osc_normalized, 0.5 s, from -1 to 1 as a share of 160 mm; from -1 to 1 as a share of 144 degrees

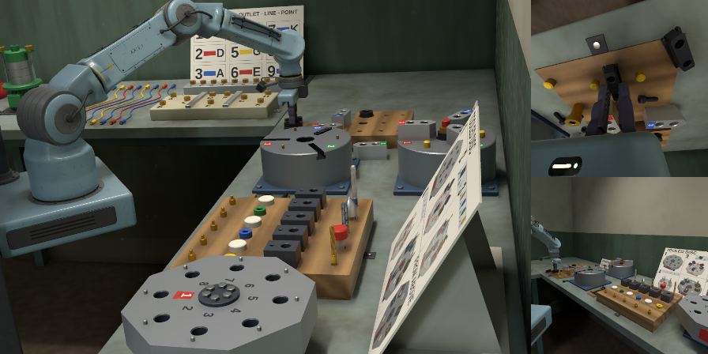R 721 171 46, 0 1 -100, 64 77 1, 13. Base. Camera -165 -1643 622, 37 86 -35, 90 -43 -9

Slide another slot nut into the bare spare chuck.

[-0.445, -0.438, 0.186, 0.000, 0.000, 0.000, 1.00, 0.000, 0.000, 0.000]
